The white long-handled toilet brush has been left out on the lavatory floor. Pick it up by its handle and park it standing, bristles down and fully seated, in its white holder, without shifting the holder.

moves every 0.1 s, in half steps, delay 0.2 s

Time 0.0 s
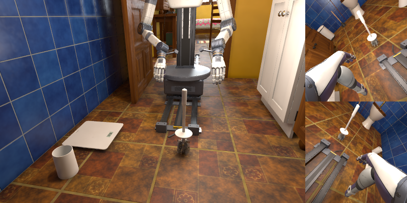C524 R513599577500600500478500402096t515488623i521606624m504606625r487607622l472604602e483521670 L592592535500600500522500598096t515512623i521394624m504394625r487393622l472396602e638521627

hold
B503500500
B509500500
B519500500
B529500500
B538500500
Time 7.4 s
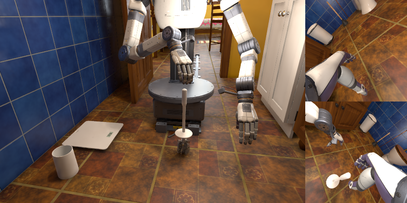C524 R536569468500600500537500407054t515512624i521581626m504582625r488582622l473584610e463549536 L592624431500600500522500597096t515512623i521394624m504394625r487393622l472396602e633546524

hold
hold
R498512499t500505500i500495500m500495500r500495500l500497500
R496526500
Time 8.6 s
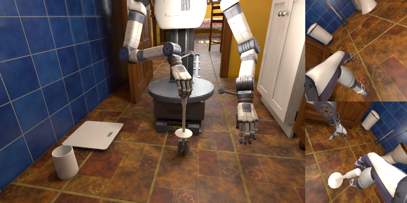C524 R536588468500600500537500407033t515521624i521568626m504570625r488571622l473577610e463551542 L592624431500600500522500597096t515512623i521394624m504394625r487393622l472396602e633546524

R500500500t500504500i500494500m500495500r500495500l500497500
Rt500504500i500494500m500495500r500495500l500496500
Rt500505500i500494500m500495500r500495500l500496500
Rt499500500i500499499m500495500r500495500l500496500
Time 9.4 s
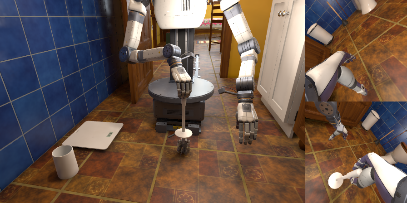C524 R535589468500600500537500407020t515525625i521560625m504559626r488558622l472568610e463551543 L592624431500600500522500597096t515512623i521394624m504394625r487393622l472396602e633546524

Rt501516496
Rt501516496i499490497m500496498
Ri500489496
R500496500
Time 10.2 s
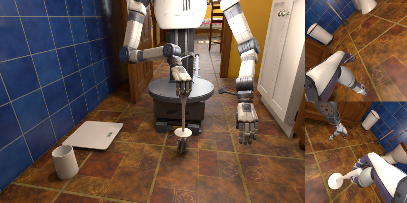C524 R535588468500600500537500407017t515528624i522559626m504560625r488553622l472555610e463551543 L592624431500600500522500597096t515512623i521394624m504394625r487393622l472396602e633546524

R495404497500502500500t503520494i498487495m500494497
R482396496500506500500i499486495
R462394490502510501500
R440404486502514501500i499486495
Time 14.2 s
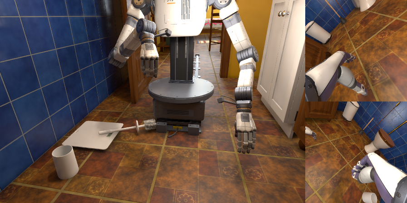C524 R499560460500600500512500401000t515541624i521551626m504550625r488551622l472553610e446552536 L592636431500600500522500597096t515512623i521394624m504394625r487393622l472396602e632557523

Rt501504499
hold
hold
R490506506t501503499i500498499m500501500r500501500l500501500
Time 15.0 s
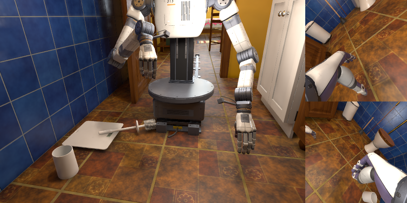C524 R497561462500600500512500401003t515538624i521556627m504555626r487556622l471558610e444554537 L592636431500600500522500597096t515512623i521394624m504394625r487393622l472396602e633559524

R415544556t500487499i499511498m500514499l502513498
R408548560r500505499l502507498
R407548562500498500500
R407548563
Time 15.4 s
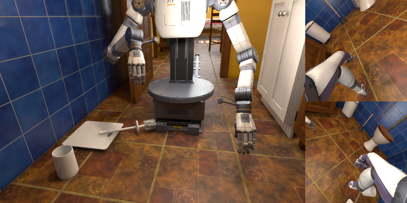C524 R482569472500600500512500401058t515510625i521583626m504583625r487583622l472585610e433551555 L592636431500600500522500597096t515512623i521394624m504394625r487393622l472396602e633559524

R407548563
R408550560
R408554560
R410558561500498500500
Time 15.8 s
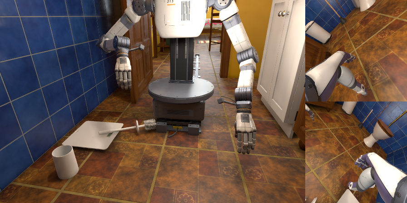C524 R464579484500600500513500401060t515510624i521584626m504584625r487585621l473586609e420537578 L592636431500600500522500597096t515512623i521394624m504394625r487393622l472396602e633559524

R413562560
R417566555
R418570553
R421576552
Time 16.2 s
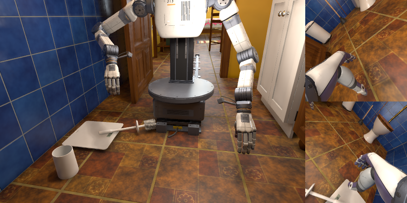C524 R446590496500600500514500401060t515510624i521584626m504584625r487585621l473586609e412518592 L592636431500600500522500597096t515512623i521394624m504394625r487393622l472396602e633559524

R427582549500498500500
R433590545
R438596541
R447602534
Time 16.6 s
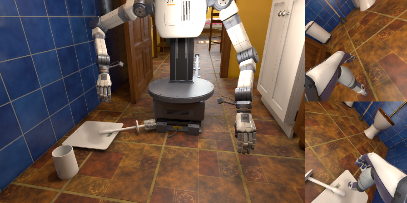C524 R431605506501600500515500401060t515510624i521584626m504584625r487585621l473586609e410509594 L592636431500600500522500597096t515512623i521394624m504394625r487393622l472396602e633559524

R457604528
R469600523
R476596517
R486584511502498501500
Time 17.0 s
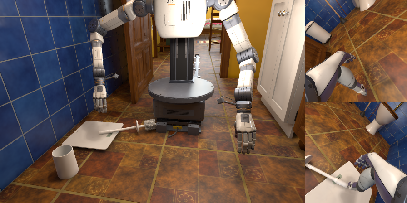C524 R421625513501600500515500401060t515510624i521584626m504584625r487585621l473586609e409513588 L592636431500600500522500597096t515512623i521394624m504394625r487393622l472396602e633559524

R493568505
R498546504
R501530503
hold
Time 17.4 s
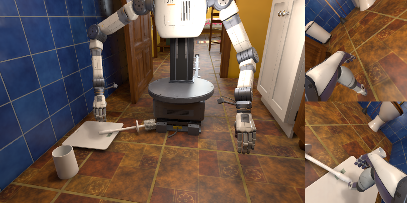C524 R418641515501600500516500401060t515510624i521584626m504584625r487585621l473586609e410521578 L592636431500600500522500597096t515512623i521394624m504394625r487393622l472396602e633559524

hold
R499500502
hold
hold
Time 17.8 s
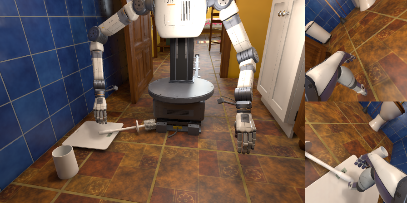C524 R419643515500600500516500401060t515510624i521584626m504584625r487585621l473586609e411523577 L592636431500600500522500597096t515512623i521394624m504394625r487393622l472396602e633559524

R498510499t500507500i500496500m500495500r500495500l500495500
R496522498
R495540497m500495500r500495500l500495500
R494552495497498501500t500503500i500495500m500495500r500496500l500497500
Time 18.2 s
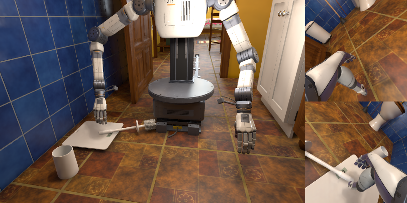C524 R418644515500600501516501401055t515512624i521582626m504582625r487582621l473583609e411524576 L592636431500600500522500597096t515512623i521394624m504394625r487393622l472396602e633559524

R494560495t500504500i500497500m500499500
R497564496t500501500i500497500m500498500
R498560499t501507499i500496499m500498499l500499500
R500550500t500499500i500499500m500499500
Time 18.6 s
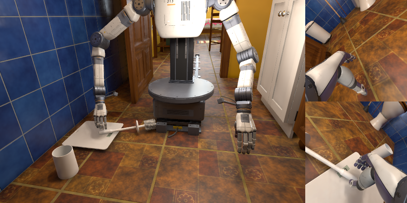C524 R417655514500600499517499401045t515518624i521578626m504578625r487578621l473580609e414531570 L592636431500600500522500597096t515512623i521394624m504394625r487393622l472396602e633559524

R498534499
R499522497i500501500
hold
hold
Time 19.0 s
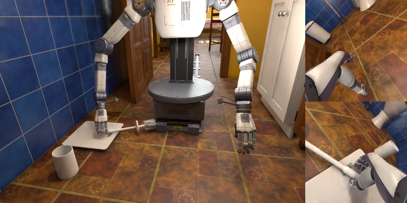C524 R417664514500600499517499401044t515518624i521576626m504577625r487577621l473579609e421540564 L592636431500600500522500597096t515512623i521394624m504394625r487393622l472396602e633559524

hold
hold
R501504503
R501508503502500501500
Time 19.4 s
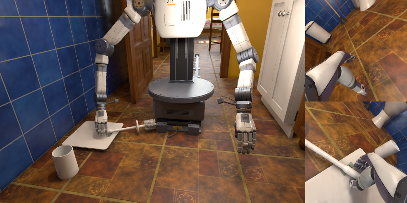C524 R417665514500600500517500401044t515517624i521576625m504577625r487577621l473579609e422541563 L592636431500600500522500597096t515512623i521394624m504394625r487393622l472396602e633559524

R501512503
R500512500
R500512500
R501512498
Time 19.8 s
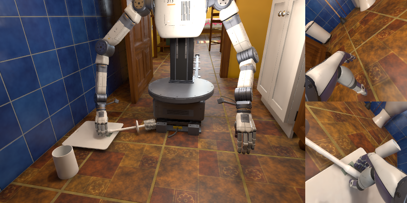C524 R417666514500600500517500401045t515517624i521576625m504577625r487577621l473579609e423542563 L592636431500600500522500597096t515512623i521394624m504394625r487393622l472396602e633559524

R500500500
hold
Ri500501500
hold
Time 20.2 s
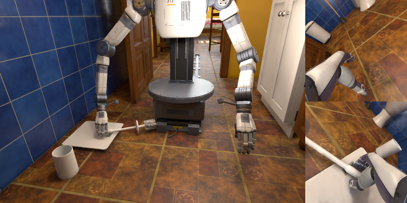C524 R417667514500600500517500401045t515517624i521576625m504576625r487577621l473579609e424543562 L592636431500600500522500597096t515512623i521394624m504394625r487393622l472396602e633559524

hold
hold
R499496502t500505500i500496500m500495500r500495500l500495500
R499490502
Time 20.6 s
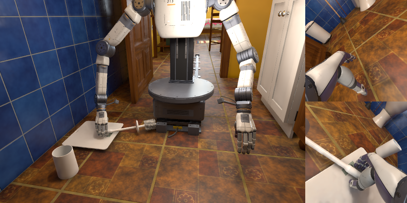C524 R417667514500600500517500401045t515517624i521576625m504576625r487577621l473579609e423543562 L592636431500600500522500597096t515512623i521394624m504394625r487393622l472396602e633559524

R499488502t500505500i500496500m500495500r500495500
R500490500498498499500t500504500i500496500m500495500r500495500l500495500
Rt500504500i500496500m500495500r500495500l500495500
Rt500504500i500496500m500495500r500495500l500495500
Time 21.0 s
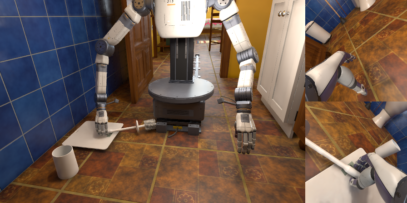C524 R417665514500600500517500401035t515522624i521572625m504571625r487572621l473574609e422541563 L592636431500600500522500597096t515512623i521394624m504394625r487393622l472396602e633559524

Rt500504500i500496500m500495500r500495500l500495500
Rt500504500i500496500m500495500r500495500l500495500
Rt500505500i500496500m500495500r500495500l500495500
Rt500505500i500496500m500495500r500495500l500495500
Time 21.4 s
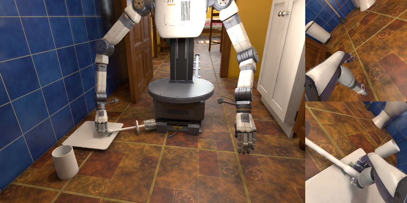C524 R417665514500600500518500402025t515526624i521567625m504565625r487566622l472567609e422541564 L592636431500600500522500597096t515512623i521394624m504394625r487393622l472396602e633559524

Rt499500500i500496500m500500499r500495500l500495500
Rt500499499i500495500m500501499r500495500l500495500
Rt500508498i500499499m500497499r500499500l500497500
Rt501518495i500496498m500494499r500498499
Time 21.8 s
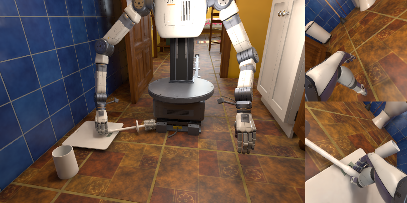C524 R417665514500600500518500402022t515527625i521563625m504563625r487560622l472561609e422541564 L592636431500600500522500597096t515512623i521394624m504394625r487393622l472396602e633559524

Rt502527492i500492497m500492498r500497499
Rt502526492i499490497r501496499
Rt502524492m501492497
Ri499489497r501495498
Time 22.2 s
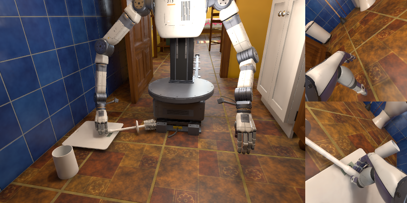C524 R417665514500600500518500402018t515530624i521562625m504562626r487560622l472559609e422541564 L592636431500600500522500597096t515512623i521394624m504394625r487393622l472396602e633559524

hold
Rt501512497i500495499m500496499r500498499
Rt500501500i500501500m499500500r500501500
Rt500498500i500503500m499502500r500503500l500502500
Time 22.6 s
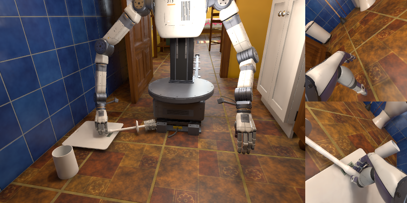C524 R417664514500600500518500402018t515530624i521562625m504562626r487560622l472559609e422541564 L592636431500600500522500597096t515512623i521394624m504394625r487393622l472396602e633559524

Rt500496500i500504500m500504500r500505500l500505500
Rt500496500i500505500m500505500r500505500l500506500
Ri500502500l500504500
Ri500501500m500503500r500505500l500508500
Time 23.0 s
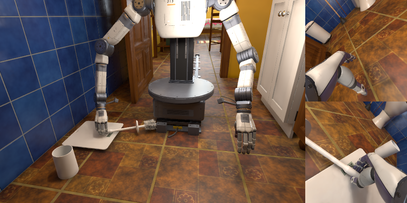C524 R417665514500600500518500402024t515526625i521566625m504565626r487564622l472562609e422541564 L592636431500600500522500597096t515512623i521394624m504394625r487393622l472396602e633559524

Rt500500499
Rt500501500r500502500
Rt500501500m500500499
R500502500i500501500
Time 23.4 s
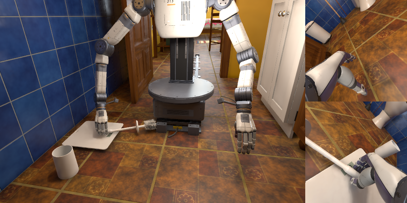C524 R417665514500600500518500402029t515525624i521568625m504569626r487569622l472570609e422541564 L592636431500600500522500597096t515512623i521394624m504394625r487393622l472396602e633559524

R500504500
R500508500
R499510502
hold
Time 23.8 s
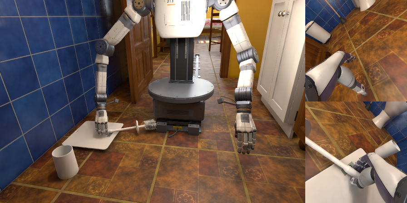C524 R417665514500600499518499402029t515525625i521568625m504569625r487569622l472571609e422541563 L592636431500600500522500597096t515512623i521394624m504394625r487393622l472396602e633559524

hold
hold
Rt500506500i500495500m500496500r500494500l500495500
hold
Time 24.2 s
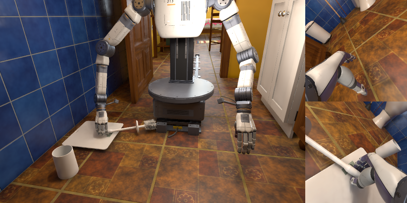C524 R417666514500600500518500402029t515525625i521568625m504569625r487569622l472571609e423542563 L592636431500600500522500597096t515512623i521394624m504394625r487393622l472396602e633559524

Rt500506500i500495500m500496500r500494500l500495500
Rt500501500i500497500m500495500l500494500
R500502500i500500499r500499499l500494500
Rt500506498i500497499m501500500r500498499
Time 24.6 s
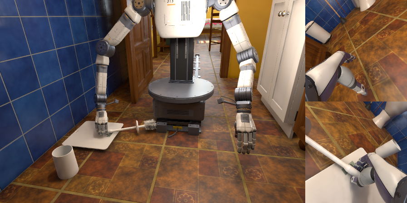C524 R417666514500600500518500402021t515529625i521564626m504565625r487564622l472566609e423542563 L592636431500600500522500597096t515512623i521394624m504394625r487393622l472396602e633559524

Rt501516495i500493498m500499499r500498499
Rt502524492i500489497m500497498
Rt502525491i500487496m500494497r501497499
Rt502523492r501496499
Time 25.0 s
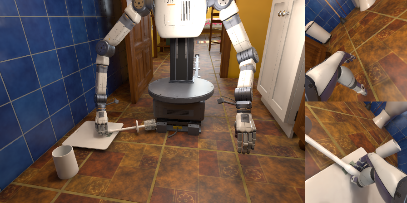C524 R417667514500600500518500402019t515530624i521563625m504564625r487563622l472560609e423543563 L592636431500600500522500597096t515512623i521394624m504394625r487393622l472396602e633559524

Ri499487496
hold
hold
R500494500501502503500
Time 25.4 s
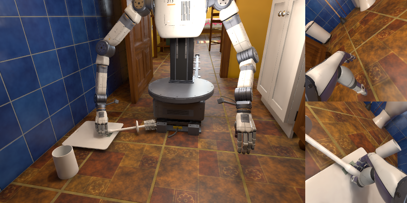C524 R417667514500600500518500402018t515531624i521563625m504564625r488563622l472560609e423543562 L592636431500600500522500597096t515512623i521394624m504394625r487393622l472396602e633559524

R502488501500502504500
R501478503499500511500
R502468501497500514500
R500458500497500519500
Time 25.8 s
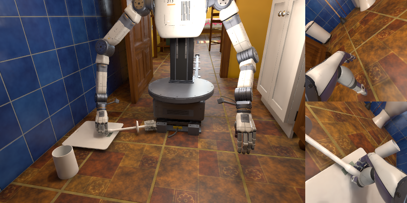C524 R417665514498600500517500401018t515531624i521563625m504564625r488563622l472560609e422542564 L592636431500600500522500597096t515512623i521394624m504394625r487393622l472396602e633559524

R499456497496500518500
R499456497497500516500
R497452496496498518500
R494446495497498521500
